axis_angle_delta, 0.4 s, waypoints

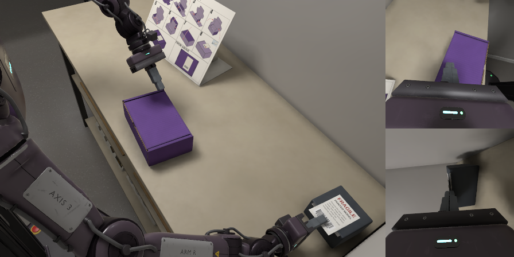R 687 -498 921, 99 -5 -10, -10 0 -99, 0. L 504 78 985, 16 -69 -71, -97 -22 0, 0. Base. Camera 198 -618 1665, 35 55 -76, 87 -48 6

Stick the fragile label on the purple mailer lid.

right position: -3.6 2.2 5.2; rotation: 0.14 -0.43 -0.89 0.1
left position: -0.1 0.0 0.1; gripper: 0.0
